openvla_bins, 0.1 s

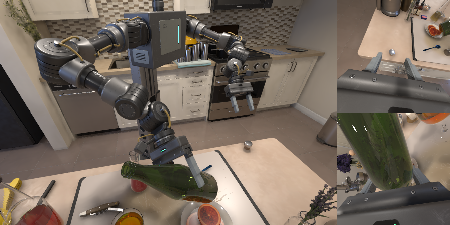R 43 193 401, 41 86 -29, -73 50 46, 81. L 339 -15 695, 14 95 -28, -99 11 -11, 62. Camera 535, -3 -84 -55

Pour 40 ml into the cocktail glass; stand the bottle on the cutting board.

123 127 130 123 122 139 164 128 128 128 128 128 128 144
